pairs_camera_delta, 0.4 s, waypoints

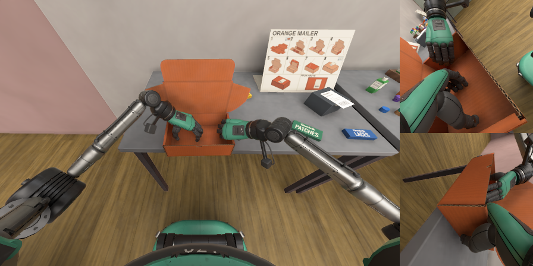R 117 4 569, 1 0 100, -100 -1 1, 6, tips 12 36 124, 21 57 124, 4 58 125, -12 59 121, -27 59 109. L -53 23 562, 0 61 80, -100 -1 1, 67, tips 14 -6 124, 21 -88 125, 3 -88 125, -13 -88 122, -27 -91 109. Base. Head 0 43. Camera 1255, 0 -61 -79

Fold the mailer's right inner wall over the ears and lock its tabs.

R: position x=-1 y=-18 z=+13 rotation rx=+0.3 ry=+0.6 rz=+0.6 grip=-6 thumb thumb_x=+3 thumb_y=+10 thumb_z=-3 index index_x=+0 index_y=-1 index_z=-1 middle middle_x=+0 middle_y=-2 middle_z=-1 ring ring_x=+0 ring_y=+0 ring_z=+0 little little_x=+0 little_y=+0 little_z=+0 | L: position x=+0 y=-31 z=+16 rotation rx=-0.4 ry=+0.0 rz=+0.3 grip=+1 thumb thumb_x=+1 thumb_y=+0 thumb_z=+0 index index_x=+0 index_y=+0 index_z=+0 middle middle_x=+0 middle_y=+0 middle_z=+0 ring ring_x=+0 ring_y=+0 ring_z=+0 little little_x=+0 little_y=+0 little_z=+0 | base forward=+0 left=+0 turn_left=+0.0
